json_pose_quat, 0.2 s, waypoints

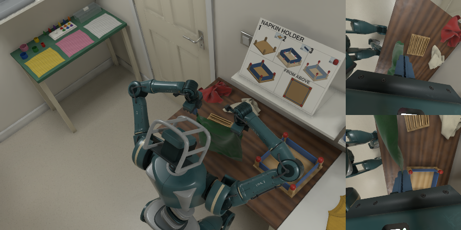R 350 -128 1088, 10 11 -99, 100 0 10, 2. L 352 130 1084, 10 5 -99, 100 0 10, 2. Base. Camera -430 -529 2369, 43 45 -78, 59 -80 -14
{"right": {"position": [0.350, -0.128, 1.088], "rotation": [0.006, -0.705, -0.706, -0.075], "gripper": 0.002}, "left": {"position": [0.352, 0.130, 1.084], "rotation": [0.017, 0.704, 0.708, 0.053], "gripper": 0.002}, "base": [0.000, 0.000, 0.000]}

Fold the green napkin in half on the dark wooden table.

{"right": {"position": [0.351, -0.128, 1.087], "rotation": [0.007, -0.705, -0.705, -0.076]}, "left": {"position": [0.351, 0.130, 1.083], "rotation": [0.017, 0.702, 0.710, 0.052], "gripper": 0.000}, "base": [-0.001, 0.000, 0.000]}
